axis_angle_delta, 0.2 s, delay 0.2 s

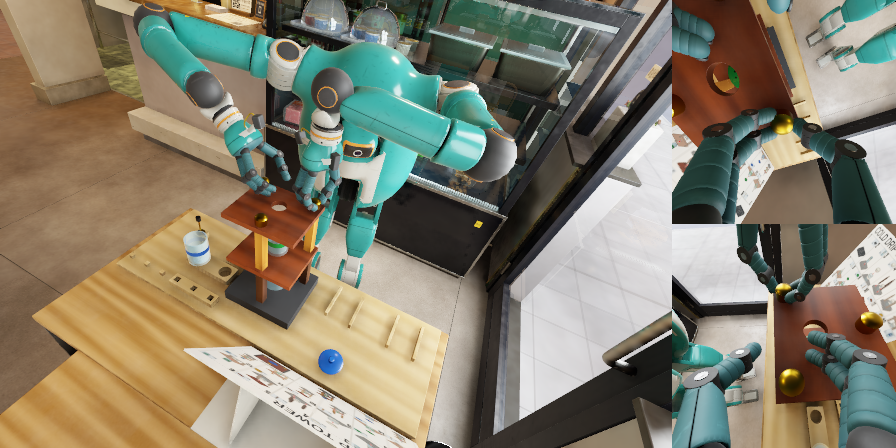R 376 -121 334, 16 76 -64, 98 -20 1, 50, tips 0 -34 146, 12 34 146, -12 32 147. L 398 -19 331, 1 0 -100, -81 58 -1, 14, tips 0 16 145, 12 -16 146, -12 -14 146. Base. Camera 923 95 751, -74 -9 -67, -25 96 15

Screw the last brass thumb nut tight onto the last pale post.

right position: 0.3 -1.3 2.3; rotation: -0.95 0.33 0.01 3.9; gripper: 8.9; thumb: 0.0 -1.9 0.0; index: 0.0 1.8 0.1; middle: 0.0 2.2 0.0
left position: 0.1 0.0 0.4; rotation: 0.00 0.00 1.00 0.5; gripper: 1.7; thumb: 0.0 0.2 0.0; index: 0.0 -0.2 0.0; middle: 0.0 -0.2 0.0
base: 0.0 0.0 0.0
